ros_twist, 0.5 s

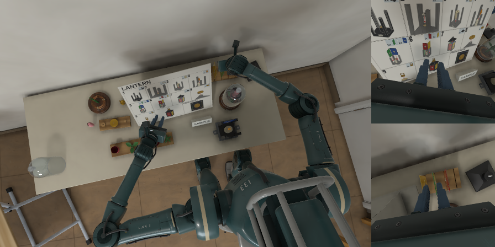R 643 -22 927, 39 0 -92, -1 -100 -1, 17. L 428 333 948, 69 -33 -64, -41 -91 2, 19. Base. Camera 278 237 1922, 11 -2 -99, -17 -99 0

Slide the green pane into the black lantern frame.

right_twist: {linear: {x: 0.020, y: -0.001, z: -0.063}, angular: {x: -0.02, y: -0.01, z: 0.00}}
right_gripper: {position: 0.017}
left_twist: {linear: {x: 0.000, y: 0.000, z: 0.000}, angular: {x: 0.00, y: 0.00, z: 0.00}}
left_gripper: {position: 0.019}
cmd_vel: {linear: {x: 0.000, y: 0.000}, angular: {z: 0.000}}
